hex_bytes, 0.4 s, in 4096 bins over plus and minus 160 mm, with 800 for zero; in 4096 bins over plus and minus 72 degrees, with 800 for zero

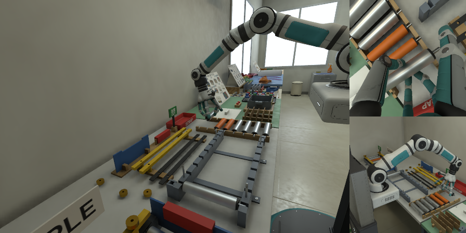R 194 333 990, 24 94 -25, -80 34 50, 29, tips 0 -23 145, 97 -31 141, 12 19 145, -12 19 145, -98 -32 141. Base. Camera 421, -2 31 95, 100 8 0

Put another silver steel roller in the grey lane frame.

BD762979279D85C96EE918007E580D7C481181781E8188077E680D80D82F81881A800800800
